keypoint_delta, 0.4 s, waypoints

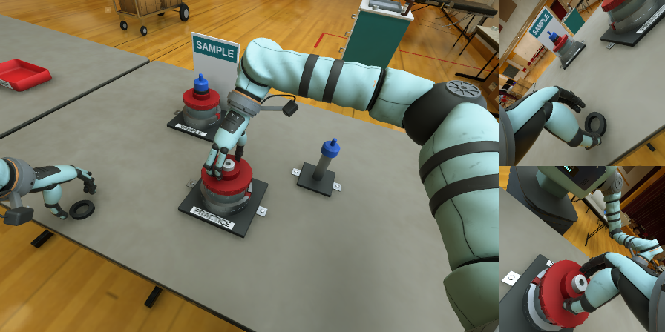R -8 350 339, -1 100 0, -59 -1 -80, 49, tips 13 8 105, 18 71 106, 3 69 105. L -304 422 280, 0 100 0, -31 0 -95, 52, tips 13 -7 105, 18 -72 105, 4 -71 105. Base. Head -24 32. Camera 1259, 7 71 70, 99 -10 0

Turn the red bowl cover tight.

R499500500503500471501500528t502525496i499484498m500491498 L500499499499501497503500505t500500500i500500500m500500500 B500500500 E504499
